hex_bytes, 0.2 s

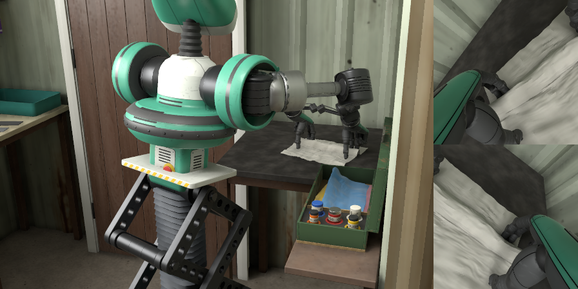R 461 690 1762, -3 100 -4, 55 5 83, 62, tips 15 9 125, 24 85 125, 6 87 126, -10 41 66, -21 39 60. L 313 690 1875, -3 100 -3, -67 -5 -74, 61, tips 15 -9 124, 23 -85 125, 6 -85 125, -10 -40 66, -21 -39 59. Base. Camera 1487, -1 34 94, 100 3 0

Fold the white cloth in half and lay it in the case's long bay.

8027EB7FA8008008005FA80080080080080080080080080080080080080080080080880B80C80080080062F800800800800800800800800800800800800800800800800800800
